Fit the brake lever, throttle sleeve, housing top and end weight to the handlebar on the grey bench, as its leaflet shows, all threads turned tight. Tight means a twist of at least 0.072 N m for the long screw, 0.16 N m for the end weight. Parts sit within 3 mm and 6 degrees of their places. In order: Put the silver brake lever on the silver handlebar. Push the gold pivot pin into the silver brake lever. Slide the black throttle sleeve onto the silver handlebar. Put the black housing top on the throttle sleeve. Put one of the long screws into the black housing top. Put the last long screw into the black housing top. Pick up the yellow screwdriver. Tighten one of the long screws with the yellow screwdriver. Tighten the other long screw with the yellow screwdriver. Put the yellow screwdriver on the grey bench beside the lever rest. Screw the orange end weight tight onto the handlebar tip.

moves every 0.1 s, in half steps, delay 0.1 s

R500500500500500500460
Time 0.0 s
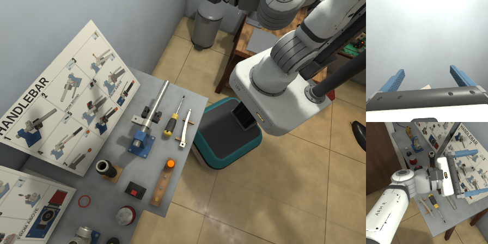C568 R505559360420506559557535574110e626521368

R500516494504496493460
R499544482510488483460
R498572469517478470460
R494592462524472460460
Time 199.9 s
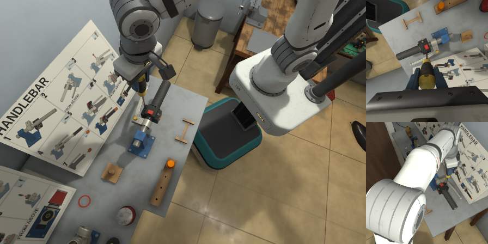C568 R486619320497600505423500437031e570530345

R502502501502620501500
R502502499502620499500
R502502499502620499500
R502502499502620501500
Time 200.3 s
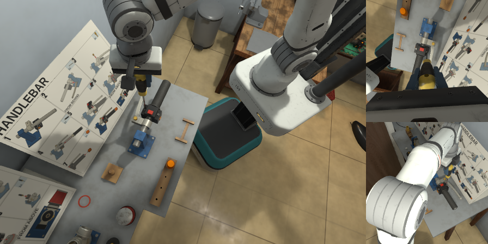C568 R486619320503600506405501531031e568531345

R502502499502620501500
R500502500502612501500
R500502500502570499500
R500502500501526502500
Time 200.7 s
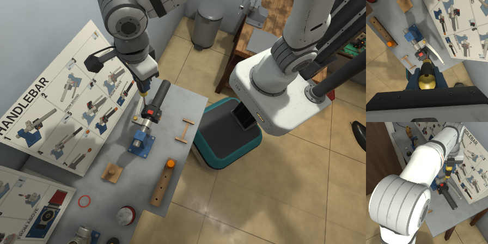C568 R486619320506600503448501586031e567531345

hold
hold
R498494501
R500486500500490500500
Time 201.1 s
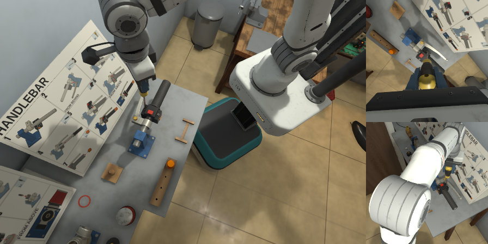C568 R487619320506600502453501588031e567531345

R501486502500450500500
R501492502498406501500
R496498501498384501500
R496500501498382501500
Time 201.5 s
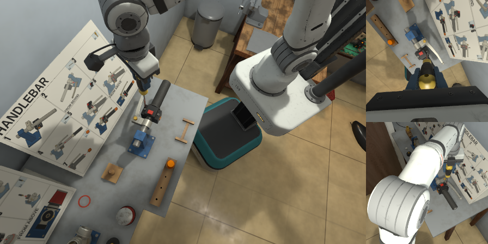C568 R486617320504600505418500557031e568530345

R498500501498382501500
R498498501498380501500
R498498499498380499500
R498500499498380499500
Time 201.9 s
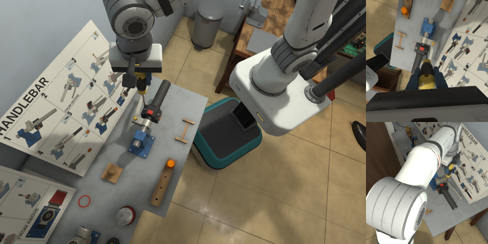C568 R486617320498600506407500462031e570529345

R498500499498380499500
R499498498498380501500
R499498498498382501500
R499500498498382501500
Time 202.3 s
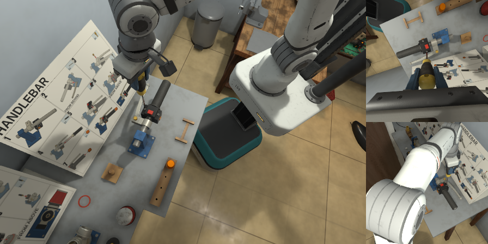C568 R485617320494600503461500408031e572529346

R501500498498380501500
R501498498498380501500
R501498498498380501500
R501500498499380498500
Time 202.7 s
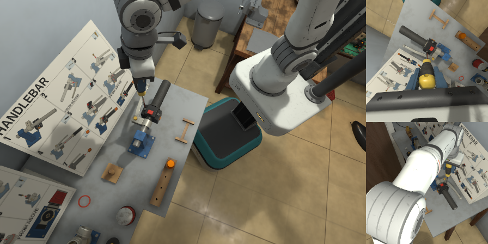C568 R486617319494600496556500417031e572528347

R503500497500380500500
R503498497498380501500
R504498501498380501500
R502500501498380499500
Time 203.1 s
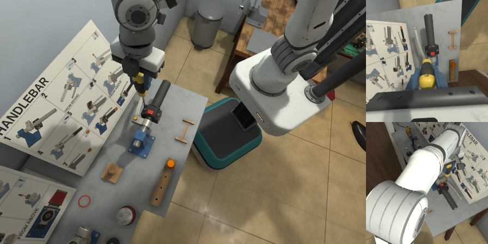C568 R486617319499600494600501491031e571529347

R502502501498380499500
R502504501498388501500
R502508501498430501500
R500512500500482500500
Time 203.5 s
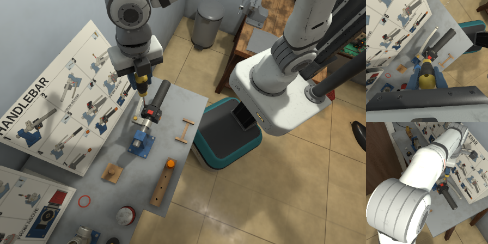C568 R487618319503600495581500558031e569530347

R500508500500546500500
R498504501502594501500
R498502501502616501500
R496502499502620499500
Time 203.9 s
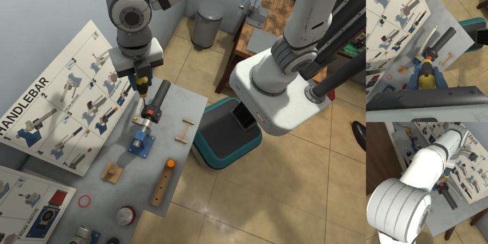C568 R486619319500600493600501509031e570529347

R496502501502620499500
R496502501504618499500
R496502501504618501500
R497502503504620501500
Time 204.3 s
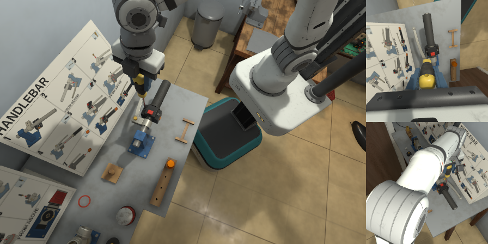C568 R486619319495600496570500429031e571529347

R499502504502620501500
R499502504502620501500
R499502504502620499500
R499502504504620499500
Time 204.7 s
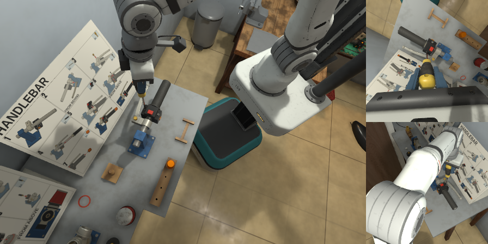C568 R485619320494600501489500401031e572529346

R501502504504620499500
R501502504502620501500
R503502503502618501500
R502502501502618499500
